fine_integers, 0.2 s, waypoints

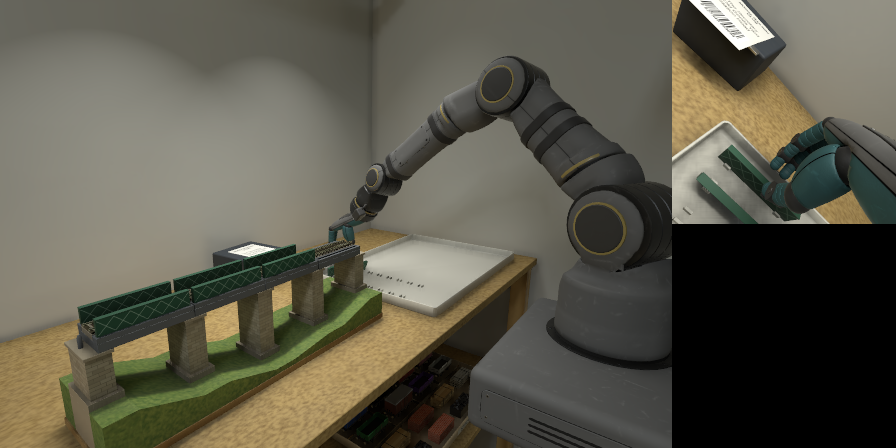R 609 -93 887, 0 0 -100, 100 2 0, 14, tips 12 26 104, 18 52 106, 4 53 105. Base. Camera 6 622 1181, 64 -74 -23, -76 -65 -1
60887,-9293,88740,22023,22393,84,1375,1249,2621,10441,1807,5250,10563,384,5264,10520,0,0,0

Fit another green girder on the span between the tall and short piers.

60781,-9362,87808,22023,22396,83,1423,1229,2606,10442,1785,5293,10550,387,5221,10516,-19,9,1
